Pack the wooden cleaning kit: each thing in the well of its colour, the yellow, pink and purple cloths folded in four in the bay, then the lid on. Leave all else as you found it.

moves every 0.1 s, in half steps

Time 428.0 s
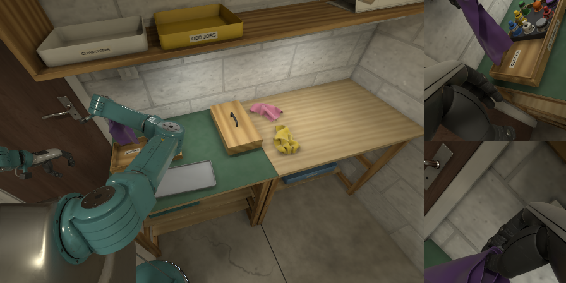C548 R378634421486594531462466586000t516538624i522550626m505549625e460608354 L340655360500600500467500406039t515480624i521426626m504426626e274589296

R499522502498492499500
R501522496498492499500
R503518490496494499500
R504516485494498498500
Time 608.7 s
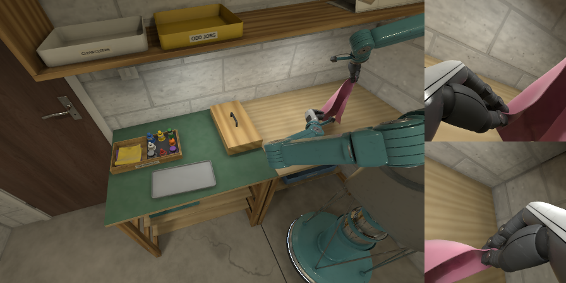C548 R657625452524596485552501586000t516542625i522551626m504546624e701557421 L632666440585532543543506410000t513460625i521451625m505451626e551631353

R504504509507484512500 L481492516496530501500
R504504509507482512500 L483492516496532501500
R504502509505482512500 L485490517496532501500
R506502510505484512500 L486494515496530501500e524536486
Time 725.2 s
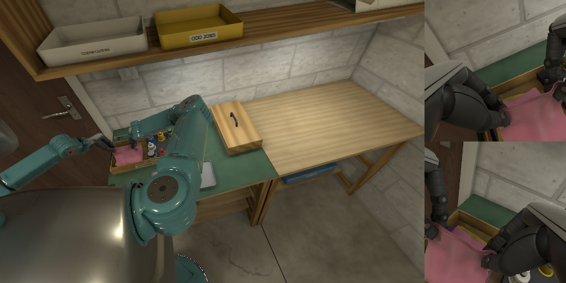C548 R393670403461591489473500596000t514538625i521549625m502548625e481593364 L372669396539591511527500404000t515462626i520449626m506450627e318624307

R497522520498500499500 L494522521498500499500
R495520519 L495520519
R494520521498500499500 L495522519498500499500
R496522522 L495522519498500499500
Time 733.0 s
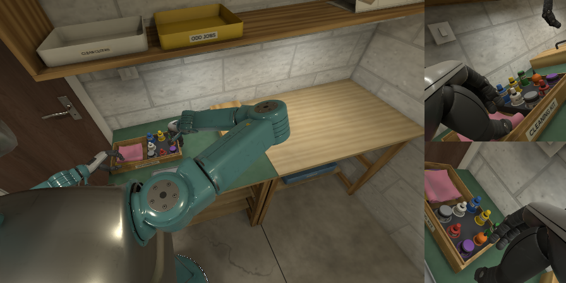C548 R455654392492600505441492580040t515520625i521574625m504575625e533582338 L384674379551578537476554419020t515470624i521436625m504435625e311634286

R540496484502496494500 L509508484504508499500
R528496489501496496500 L506504487504506501500
R519498493 L503502490502504501500
R509500496 L501502496
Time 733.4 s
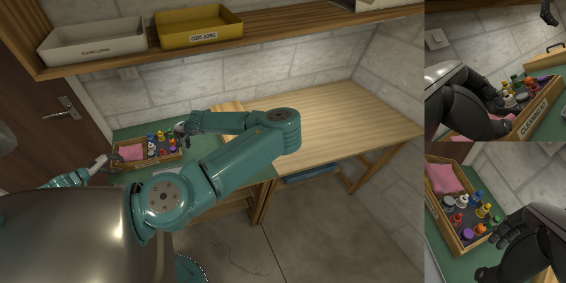C548 R461653389495600506438492578040t515520625i521574625m504575625e538583332 L386675376553577536472556422020t515470624i521436625m504435625e310634285

hold
R500500500
hold
hold
B499497503
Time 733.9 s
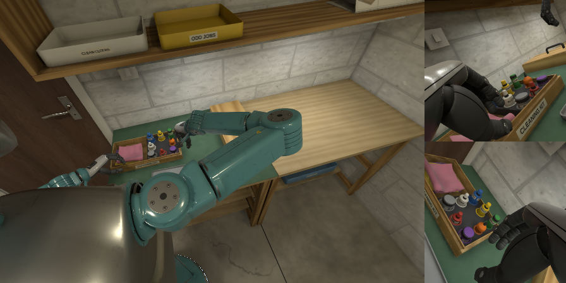C548 R462653389495600505438493578040t515520625i521574625m504575625e538583331 L386675376553577536472556422020t515470624i521436625m504435625e310634285

B497490512
B495479524
B492467536
B490457547
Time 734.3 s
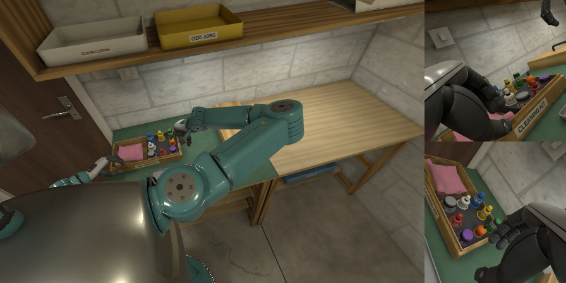C548 R462653392495600505432493573040t515520625i521574625m504575625e542583340 L387675373550577541479556420020t515470624i521436625m504435625e317634278

B489449556
L502500501 B488443562
B487440566
B487438569
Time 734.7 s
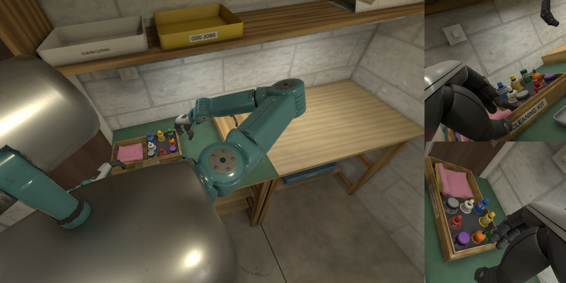C548 R461653400494600504419493558040t515520625i521574625m504575625e550583363 L392675366541577550496556417020t515470624i521436625m504435625e341634261

B488439568
B488442565
B489446560
R500500500 B490453552
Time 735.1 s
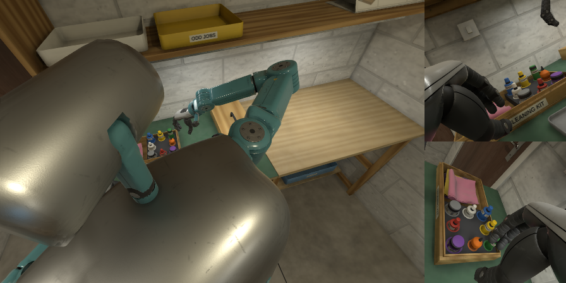C548 R459653409493600502409493541040t515520625i521574625m504575625e553583390 L398675362530577557512556418020t515470624i521436625m504435625e370634247

B491462543
B493472532
B496482520
hold
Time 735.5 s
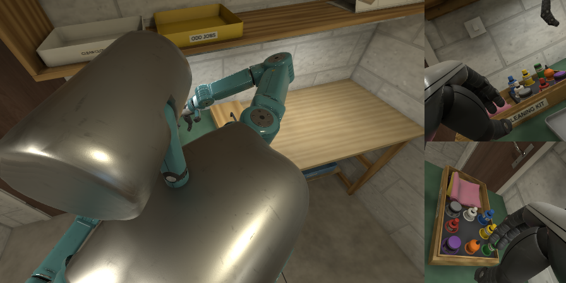C548 R458653412493600502406493533040t515520625i521574625m504575625e553583404 L401675360525577559519556419020t515470624i521436625m504435625e385634243

hold
hold
hold
hold
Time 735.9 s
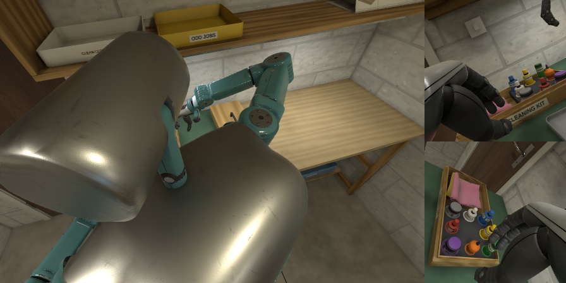C548 R458653412493600502406493533040t515520625i521574625m504575625e553583404 L400675360525577559519556419020t515470624i521436625m504435625e385634243

hold
hold
R503500503500498500500t500498500i500502500m500502500
R511500507
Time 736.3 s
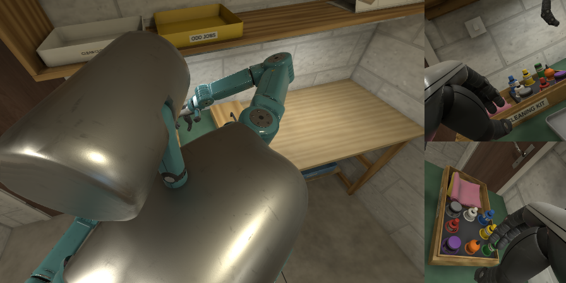C548 R458653412493600502406493532042t515519625i521575625m504576625e553583404 L400675360525577559519556419020t515470624i521436625m504435625e385634243

R523502514500494500500
R532502521501492498500
R544502528501488498500
R553502533499486498500
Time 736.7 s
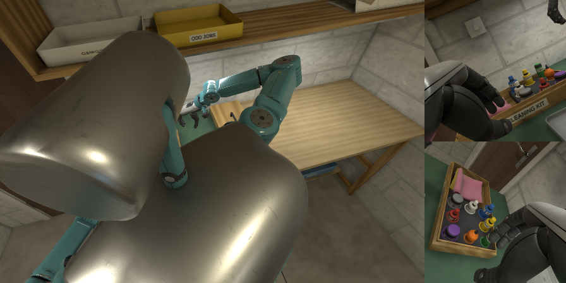C548 R466653418494600501403494525044t515518625i521576625m504577625e559584401 L401675360525577559519556419020t515470624i521436625m504435625e385634243

R564504540499484498500
R569506543501482496500
R569504545501480496500
R569504545501480496500
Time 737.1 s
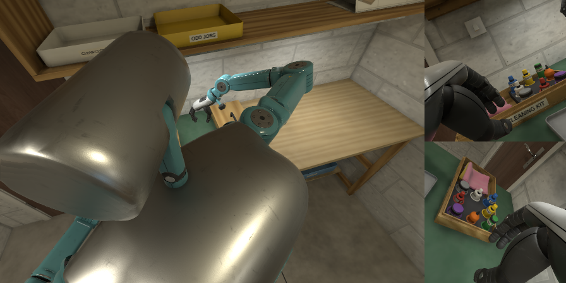C548 R481654427496600501401496512044t515518625i521576625m504577625e567586396 L401675360525577559519556419020t515470624i521436625m504435625e385634243

R569504545501482498500
R569506543499482498500
R566506540499480498500
R562508539501482496500
